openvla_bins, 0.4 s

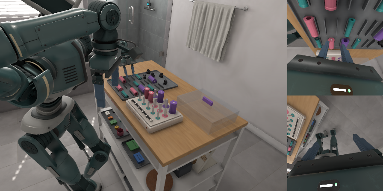R -102 -11 540, -5 84 53, -18 52 -84, 110. L -93 -139 1273, 20 96 17, 94 -24 26, 38. Base. Camera 662, 5 -84 -53

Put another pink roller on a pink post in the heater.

128 128 128 128 128 128 255 88 110 182 80 114 113 88 128 128 128
